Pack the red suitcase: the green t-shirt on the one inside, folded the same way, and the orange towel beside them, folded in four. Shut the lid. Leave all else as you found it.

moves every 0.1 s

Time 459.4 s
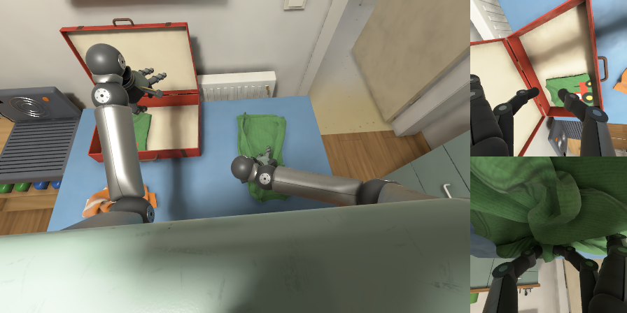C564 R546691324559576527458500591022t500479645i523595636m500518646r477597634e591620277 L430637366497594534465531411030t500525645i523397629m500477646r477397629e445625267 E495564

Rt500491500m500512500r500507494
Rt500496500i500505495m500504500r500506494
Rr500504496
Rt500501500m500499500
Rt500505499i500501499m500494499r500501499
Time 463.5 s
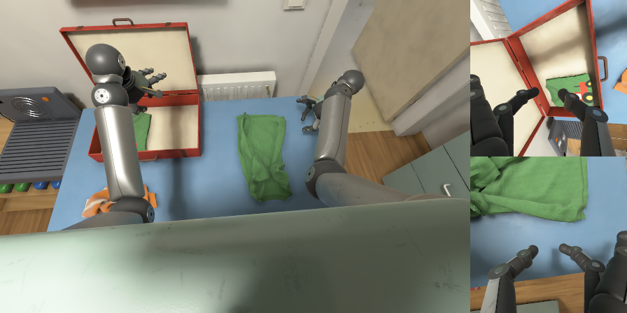C564 R577676371468595501500499600034t500474645i523602629m500525647r477602630e561618289 L430637365497594534465531411030t500525645i523397629m500477646r477397629e445625267 E495564

R503500504501501501500
hold
hold
hold
hold
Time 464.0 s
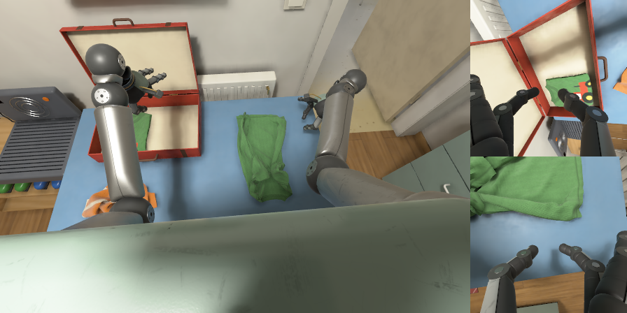C564 R578676373466594502501498600034t500474645i523602629m500525647r477602630e561617290 L430637365497594534465531411030t500525645i523397629m500477646r477397629e445625267 E495564

R495500503
R490501508500501501500
R487502512
R485504514500502501500
R484507514501502501500
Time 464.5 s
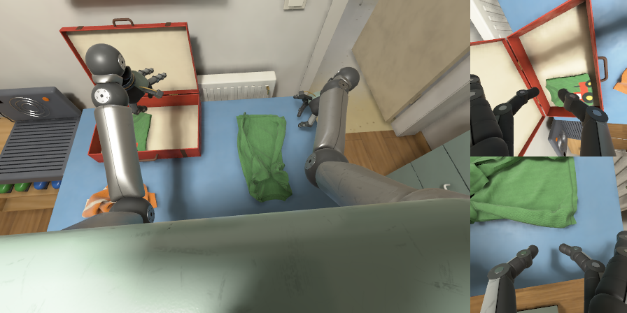C564 R574678378465594502502498600034t500474645i523602629m500525647r477602630e560614294 L430637365497594534465531411030t500525645i523397629m500477646r477397629e445625267 E495564

R483508514501502501500
R483509513501502501500
R484511512501503501500
R485512510501503501500
R487512508500502500500
